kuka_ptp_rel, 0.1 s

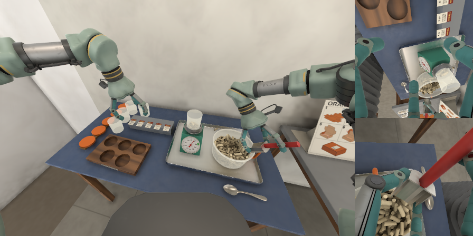R joints 117 33 -137 93 -114 134 40, 410 -359 976, -53 -48 -70, -70 72 3, 84, tips 0 -15 148, 62 34 146, -53 38 146. L joints 120 40 -107 99 -96 95 33, 514 183 1070, 11 -15 -98, 99 13 9, 96, tips 0 56 147, 48 -28 147, -49 -28 147. Torso joints 324. Base. Head 0 40. Camera 111 -1 1369, 76 0 -65, 0 -100 0

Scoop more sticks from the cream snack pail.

R: PTP_REL {A1 -2.45, A2 -0.72, A3 0.57, A4 -1.80, A5 -0.12, A6 -1.29, A7 0.73}
R: GRIP(69.6)
L: GRIP(96.5)
